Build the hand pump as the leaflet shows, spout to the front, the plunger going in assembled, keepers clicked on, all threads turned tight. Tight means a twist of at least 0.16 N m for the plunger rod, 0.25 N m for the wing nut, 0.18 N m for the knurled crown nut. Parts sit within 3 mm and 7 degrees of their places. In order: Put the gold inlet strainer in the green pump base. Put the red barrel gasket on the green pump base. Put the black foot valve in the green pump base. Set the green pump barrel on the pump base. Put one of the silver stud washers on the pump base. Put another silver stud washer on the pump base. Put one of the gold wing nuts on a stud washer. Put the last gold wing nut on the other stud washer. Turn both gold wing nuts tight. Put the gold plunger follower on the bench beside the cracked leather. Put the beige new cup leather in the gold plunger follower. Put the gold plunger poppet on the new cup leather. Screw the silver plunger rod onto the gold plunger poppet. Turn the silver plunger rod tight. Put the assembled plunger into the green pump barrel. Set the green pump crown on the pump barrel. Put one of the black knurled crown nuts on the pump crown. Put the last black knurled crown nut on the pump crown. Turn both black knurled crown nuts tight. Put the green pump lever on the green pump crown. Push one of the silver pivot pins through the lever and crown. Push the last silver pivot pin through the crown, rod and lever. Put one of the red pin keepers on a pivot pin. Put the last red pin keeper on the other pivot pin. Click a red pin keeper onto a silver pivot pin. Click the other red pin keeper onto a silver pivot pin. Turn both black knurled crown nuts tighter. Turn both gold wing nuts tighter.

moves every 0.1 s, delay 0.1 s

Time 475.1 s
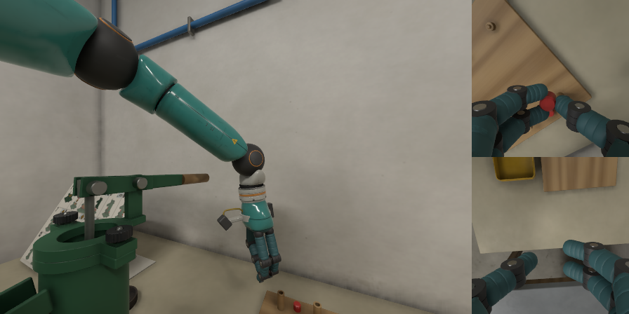C500 R584500269499600500544500590024t500479646i512520647m488520647e621462208 L514556340516599494461512591004t500512644i512489646m488492646e450462314 E525500

L490440499485470487500
L489441499484471488500
L489440500482472489500
L489440500480473490500
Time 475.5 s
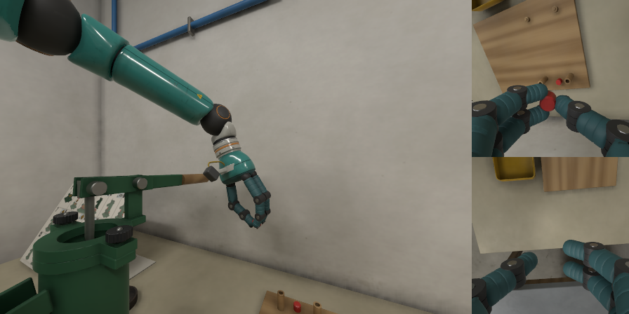C500 R584500269499600500544500590024t500479646i512520647m488520647e621462208 L510529340539591485431540560004t500512644i512489646m488492646e430450311 E525500

L488443499478474491500
L484448498477475491500
L479455498476476491500
L471464497474478492500
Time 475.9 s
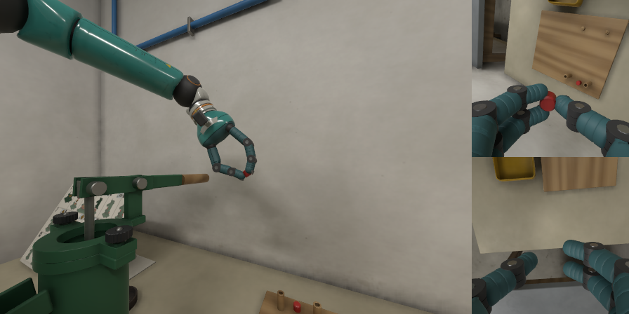C500 R584500269499600500544500590024t500479646i512520647m488520647e621462208 L504504339560577476423563512004t500512644i512489646m488492646e414445306 E525500

L464473496472479493500
L457483495471480493500
L451490494470482493500e462510480
L447496493469484494500e465511479
